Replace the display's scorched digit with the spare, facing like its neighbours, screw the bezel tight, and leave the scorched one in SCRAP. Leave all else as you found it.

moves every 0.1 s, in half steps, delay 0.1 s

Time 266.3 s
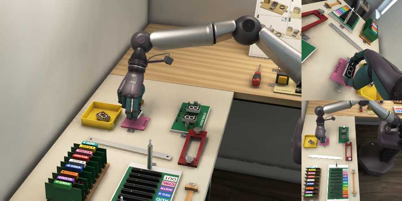C529 R492710611500600500468500405038t515518624i523571625m506571625r490541563l479539557e584648641

R581448511500572500500
R603462511500592500500r500500497l500500498
R618474514500606500500l500500498
R629488515500616500500r500501497l500500498
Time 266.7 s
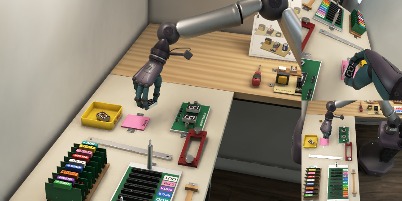C529 R506702612500600500431500428038t515518624i523571625m505570625r490540560l479540554e603627644

R630498517500618500500
R625504516500614500500
R608510515500600500500r499501498l500501499
R591516513500584500500
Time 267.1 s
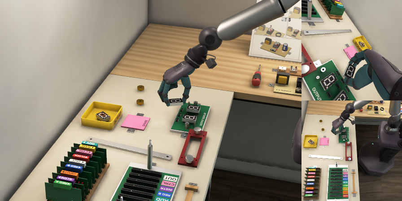C529 R527701615501600500401501487038t515518624i523571625m505570625r491541557l479540552e627605623

R572522508500566500500
R551530505500544500500r500501499l500501499
R530530501501526502500
R514522501
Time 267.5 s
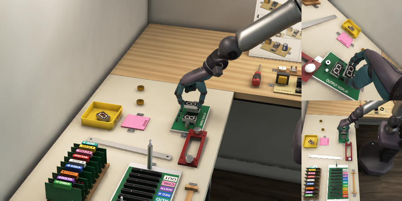C529 R539706616500600499403500524038t515518624i523571625m505570625r490542556l478541551e636601607

hold
R503502500502502499500
Rt502534490m500481493
R501498502
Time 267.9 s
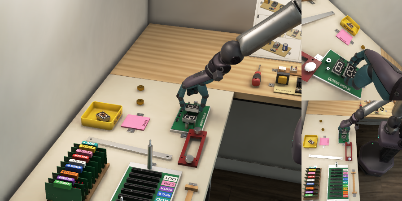C529 R539708617500600500404500527038t515518624i523571625m505570625r490543556l478542551e636601605

hold
R501504502502496499500
R498512501502492499500
R498520501503492500500
R498524501
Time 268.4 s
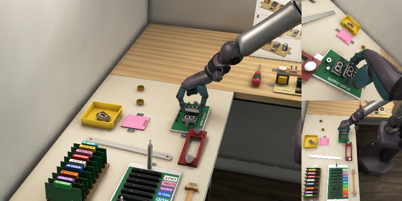C529 R539708617501600501403500526038t515518624i523571625m506570625r490543556l478542551e635601605

R503522500
R503518500
hold
R503506500
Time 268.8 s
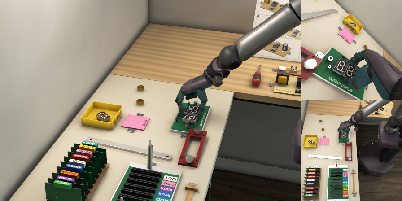C529 R539712617500600502403500524038t515518624i523571625m506570625r490543556l478542551e632601605

hold
hold
R503504500
R503510500
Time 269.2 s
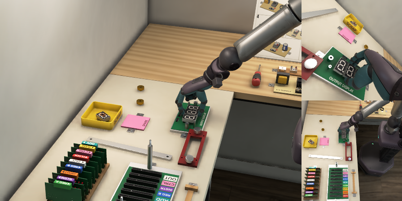C529 R539713617500600502403500524038t515518624i523571625m506570625r490543556l478542551e631602605

R503518500
R503522500
R503528500
R504532502
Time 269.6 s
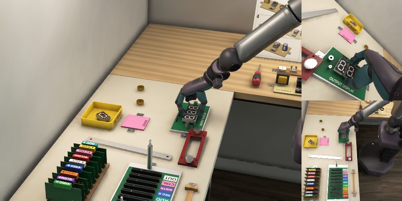C529 R539714617499600502403499524038t515517624i523570625m506570625r490543556l478542551e630602604

hold
hold
R506528501
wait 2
R506518501m500484495
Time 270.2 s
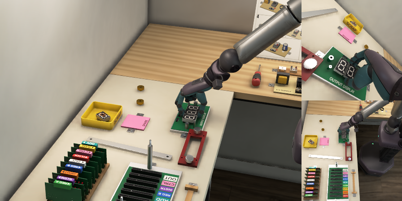C529 R538714617499600502403498524038t514517624i523570625m506569624r490543556l478542551e629602604

R506508501
R506498501
R506490501
R504490499
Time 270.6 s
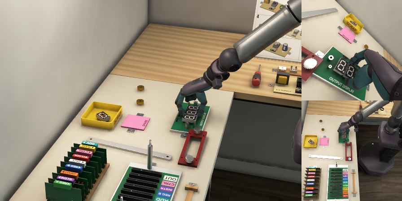C529 R538714617500600502403499524038t515517624i523570625m507570625r490543556l478542551e630602604

hold
Rm499482493
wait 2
Rt501518497i499491498m499490497
R503490500t500499500i500499500m500499500
R503478497t500498500i500502500m500502500
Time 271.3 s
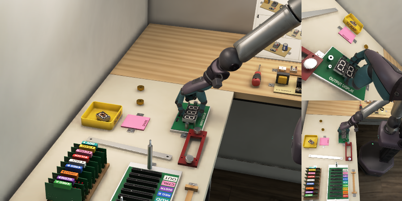C529 R539713617500600502403499524039t515517625i523571626m507571625r490543556l478542551e631602605

R502464493t500496500i500504500m500504500
R500452469502500499500t500492499i500510499m500510499r500499502l500499501
R500452440t500482499i500522499m500522499r500498506l501497503
R498464403503502497500t500481500i500523500m500523500r500499504l501498505
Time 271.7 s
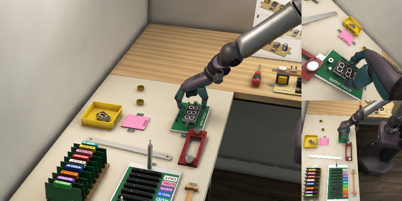C529 R539708614500600502403500524053t515511624i523579625m507578625r490542557l478541551e634601605

R499478379t500487500r500499503
R497490365504504499500i500505500r500499505l500500502
R496496360l500501503
R496508363504504499500r500500504l500500503
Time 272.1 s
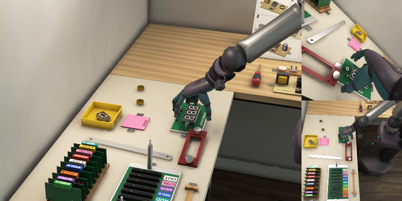C529 R538704594502600504403500525088t515495624i523598626m507598625r490540563l479539556e636600600

R497518373503504500500e456512466
R498528406r500500501
R500532443l500500501
R501524473500500500500
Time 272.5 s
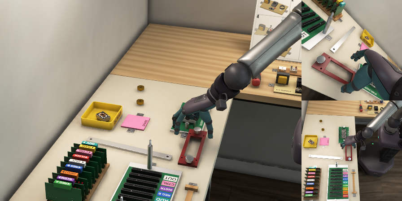C529 R537707574502600506404500527088t515495624i523598626m507598625r490540566l478539559e630602594

R502512490
hold
hold
R503508500t500506500i500496500m500495500
R504516502
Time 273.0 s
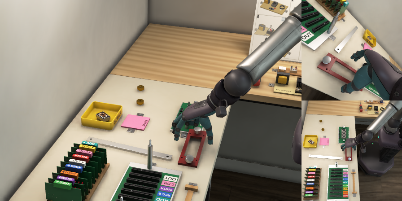C529 R537710572502600506404500527088t515495624i523598626m507598625r490540566l478539559e627603592

R506526501t500506500i500496500m500495500
R503528500t500506500i500496500m500495500
R503528500t500506500i500496500m500495500
R501524502t500506500i500496500m500495500
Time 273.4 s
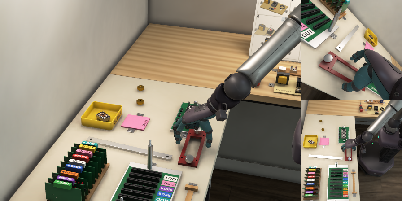C529 R537713572502600506404500527075t515502624i523593626m507592625r490540566l478539559e626604591

Rt500505500i500496500m500495500
R504508502t500505500i500496500m500495500
Rt500505500i500496500m500495500
R503500500t500505500i500496500m500495500
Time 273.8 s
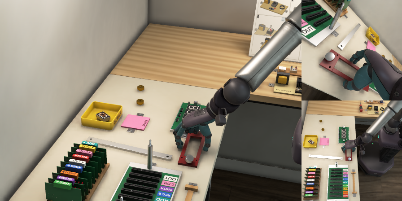C529 R537717572502600506404500527063t515509624i523587626m507586625r490540566l478539559e624605589

Rt500504500i500496500m500495500
Rt500504500i500496500m500499500
Rt500499500i500495500
Ri501500500m500499500
Rt500507500i500498500m500495499r500500499
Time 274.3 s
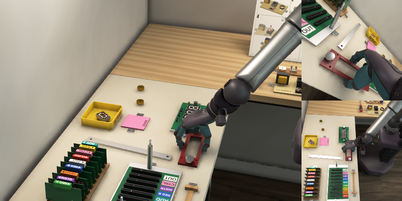C529 R537717572502600506404500527056t515512624i523582626m507583626r490540566l478539559e624605589

R503496500t501515499i500495500m500493499r500500497l501500498
R503486500t501519497i499492499m500491498
R501472502r500500497l501501497
R501456504t501518497i499491499m499489498r500500497
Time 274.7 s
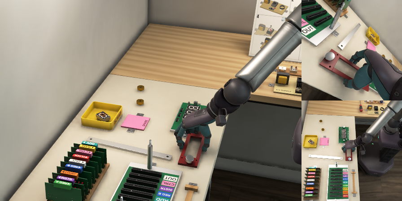C529 R538717572502600506404500527053t515514624i524582626m507582625r490540564l479539558e624605590

R501446514r500500497l500500498
R503440539r500500497l500500498
R506442570497500500500m500490498r500500497l500500498
R506452604496500501500
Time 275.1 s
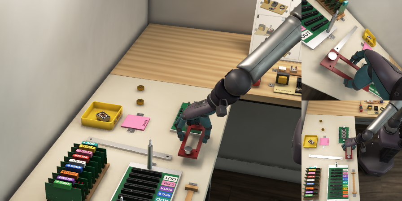C529 R537709574502600506404500527053t515514624i523582625m506581625r490540560l479540555e629603593

R507466629494500502500r500501498l500501498
R509480643494500502500
R509492646494500502500
R508504639494500502500r499501499l500501498
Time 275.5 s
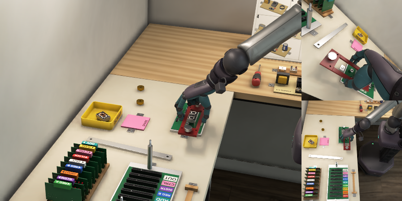C529 R538702593501600503404501527053t515514624i523582625m506582625r491541558l478541553e637600600

R508516623
R507524587497500503500
R505530550r500501499
R504524520
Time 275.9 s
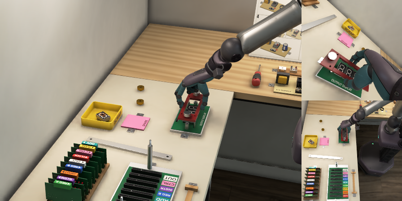C529 R539704614500600500404500527053t515514624i523582625m506582625r490541557l478542551e637600604

hold
hold
hold
R503502500
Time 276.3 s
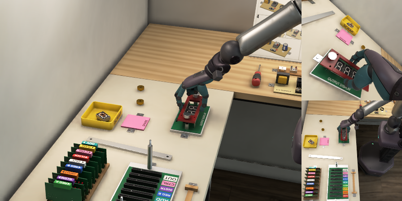C529 R539708617500600500404500527053t515514624i523582625m506582625r490542556l478542551e635601605

R503506500502500499500
R504510499
R503510500
R503510500
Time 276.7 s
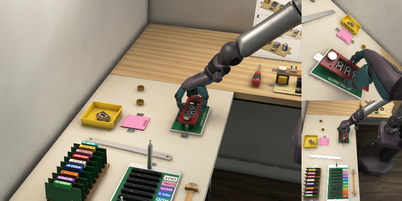C529 R540709617501600500404501527053t515514624i523582625m506582625r490542556l478542551e634601605

R503510500
R503506500
hold
Rt500518498r500501500
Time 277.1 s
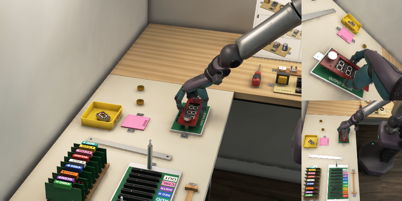C529 R540711617501600501404500527053t515514624i523582625m506581625r490542556l478542551e633601604

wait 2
Rt500509499i500496500m500495499
Rt501500500i500501500m500500501r500499500
R503498500t500498500i500502500m500502500
R503496500t500496500i500504500m500504500
R500488497t500493500i500506500m500506499r500499502l500499501
R500480490t500494500l501497503
R493478469t500497500i500501500m500502500r500499506l500499504
R487482446498500501500r500499504l500499503
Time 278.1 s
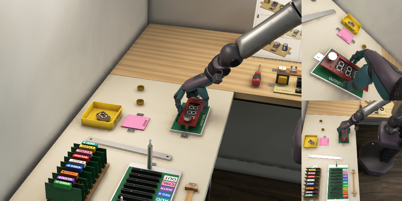C529 R539709616501600501404501527066t515507624i523588625m506588625r490541558l478541552e634601604

R479488427m500499500l500501504
R478494420r500500502l501499505
R481496433r500500502
R489498452r500500502
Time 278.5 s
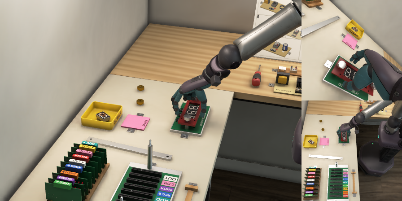C529 R536707605500600500404500527066t515506624i523587625m506588625r490540562l478540557e633601601

R495498475r500500502
Rr500500502
hold
Rr500500501
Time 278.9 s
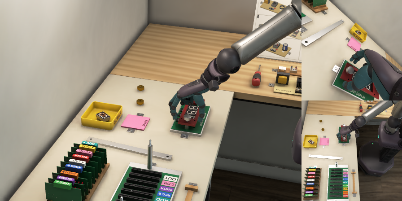C529 R534707599500600500404500527066t515506624i523587625m506587625r490540565l479539559e632601599

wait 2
R507498499t500512500i500488500m500488500
R512496498
R515496496t500511500i500489500m500488500
R516494497t500509500i500495500m500495500
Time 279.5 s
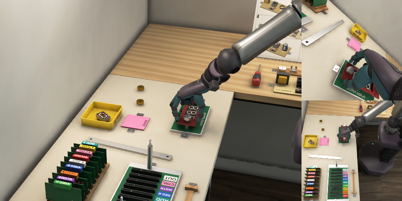C529 R535707599500600500404500527049t515514625i523578626m506579625r490540566l479539559e632601599

R516494497t500502500i500495500m500495500
R516494500t500503500
R520496512i500498500m500499500
R526498522t500507499i500495499m500496499r500500499l500500499
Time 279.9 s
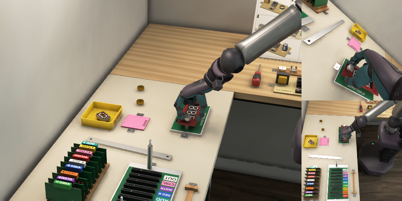C529 R537706598500600500404500527038t515520625i524574626m506573626r490540566l479539559e635601599

R531500529t501512497i499491498m500492497r500500497l500500497
R533502527t501515496i498486497m500492497l501500497
R533502515r500500497
R526502497i498482498m500497500r500500497l501501498
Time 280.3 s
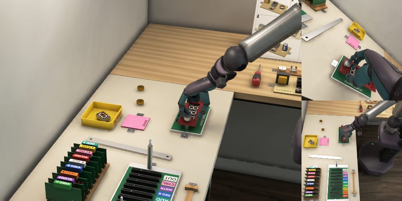C529 R540706602500600500404500527027t516532622i525580626m506567623r490540563l479539557e638600600

R513500479t499487503i500496500m500505502r500500502l500500503
R500500469t499486504r500500502
R491502461500500500500i502508502m500505502l500500503
R482502453i503510502r500500502l500500501
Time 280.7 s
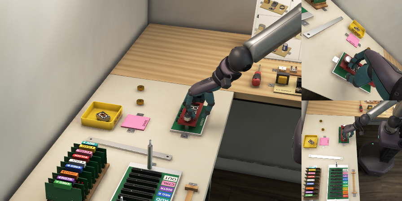C529 R544706601500600500404500528024t515527623i522563624m506569624r491540564l479539558e640600600

R473502455i503514503
R467502457i503516503m501503501
R464502465i503516503m502510503
R469506484i501504500m502515505
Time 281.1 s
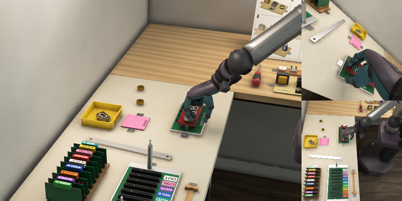C529 R541705594499600500404499528027t515523625i524572626m505559621r491540565l479539559e638600599

R481506505i499496499m502517505
R491504523i498494499m502517505
R502500534m501509502
R512498540i499498500m500504501
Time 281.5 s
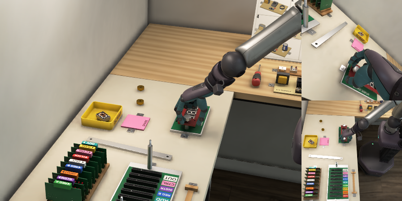C529 R537706593500600500404500527037t515523625i524573626m508575626r491540565l479539559e634601598

R519498542i500499500m499496499
R526498541m498492499
R531500537m498491498
R534502532i498492499m499493499
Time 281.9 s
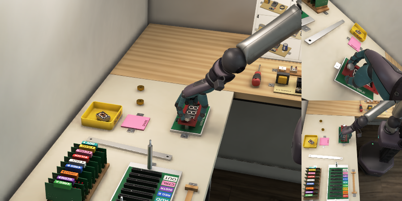C529 R538706599500600500404500527039t515523625i526577626m507576626r491540565l479539559e636600600

R530502514i497487498m500498499
R524502498i498485498
R513502479i499488498
R503502469
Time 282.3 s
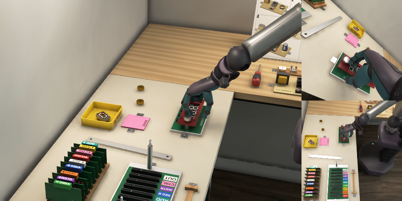C529 R543706603500600500404500528033t515523625i523570625m506570625r491540565l479539559e640600601

R491502458
R482502453i502503501
R476502455i502508502
R469500456i503511503
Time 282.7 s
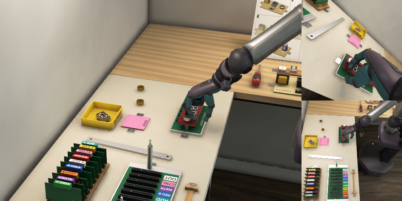C529 R543706598500600500404500528026t515523625i522559622m505569624r491540565l479539559e639600600

R464500460i503514503m503507502
R463502471i502513503m503513505
R479508499i500504501m503517507
R490504519i499499500m502519507
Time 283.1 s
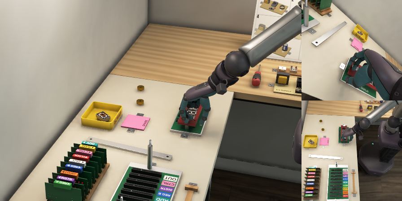C529 R538706592500600500404500528028t515523625i525572626m506560621r491540565l479539559e635601598

R502502534m501513503
R512498540
R519498542m499499499
R524498542m499495499
